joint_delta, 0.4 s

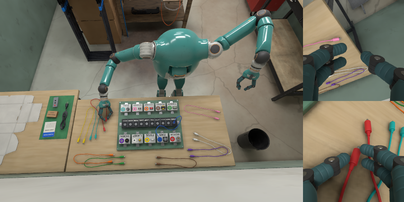R joints -9 54 31 102 73 -40 41, 445 -588 838, 82 0 -57, 31 -84 45, 15, tips 0 -14 142, 12 17 146, -12 19 146. L joints 81 141 -55 134 -62 63 80, 329 416 1057, 34 -2 -94, 50 85 16, 20, tips 0 19 145, 12 -18 147, -12 -18 147. Torso joints 433. Base. Camera 766 -232 1951, -38 1 -93, 4 100 -1

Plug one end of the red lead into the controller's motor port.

R505497488490498499495495t500501503i500492500m500499500 L499498506500500503505499t500501500i500500500m500500500 B500500500
